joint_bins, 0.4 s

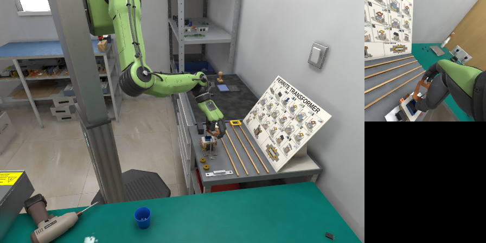R joints -26 42 107 -86 108, 278 -471 962, 3 -3 -100, 0 -100 3, 60, tips 15 6 124, 24 81 126, 6 81 125, -10 38 62. Torso joints 934. Base. Camera -263 -1055 1519, 46 71 -54, 84 -55 -1

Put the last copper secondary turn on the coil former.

119 131 133 147 111 119 128 128 128 128 128 128 128 128 128 128 128 128 128 128 128 128
